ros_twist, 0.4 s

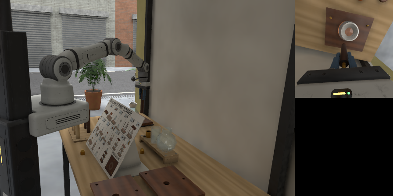R 791 54 903, 0 0 -100, 16 99 0, 23. Base. Camera -591 -984 1293, 79 57 -22, 59 -81 3

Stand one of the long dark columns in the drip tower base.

twist: {linear: {x: 0.010, y: 0.001, z: -0.021}, angular: {x: 0.00, y: 0.00, z: 0.00}}
gripper: {position: 0.013}
cmd_vel: {linear: {x: 0.000, y: 0.000}, angular: {z: 0.000}}
